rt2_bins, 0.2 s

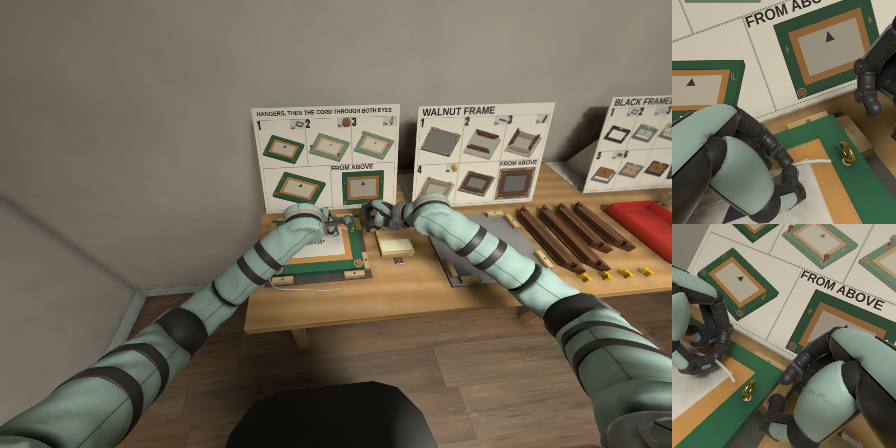R 540 -123 52, 4 51 -86, 98 16 14, 5, tips 14 27 90, 15 52 92, 5 36 62. L 545 -48 31, 8 -46 -88, -99 -17 0, 0, tips 15 -31 91, 16 -42 92, 6 -37 59. Base. Head -5 42. Camera 135 -9 518, 66 -6 -75, -9 -100 1

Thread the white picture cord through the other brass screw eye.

0 129 125 127 128 127 127 240 128 128 128 128 128 128 128 128 128 128 128 129 128 128 128 254 128 128 128 128 128 128 128 128 128 128 128 128 128 128
